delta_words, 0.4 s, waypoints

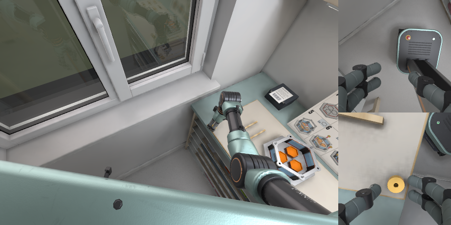R 253 784 394, 0 100 0, -74 0 -68, 37, tips 0 -28 145, 12 26 147, -12 27 146. L -225 720 48, 0 100 0, 99 0 -15, 38, tips 0 28 146, 12 -27 147, -12 -27 147. Base. Camera 826, 0 86 52, 100 0 0

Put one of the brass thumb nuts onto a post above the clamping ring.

R down 15 tipaway 0 open 1t500500500i500501500m500500500 L right 0 tipaway 0 close 1t500500500i500500500m500500500 B500499500
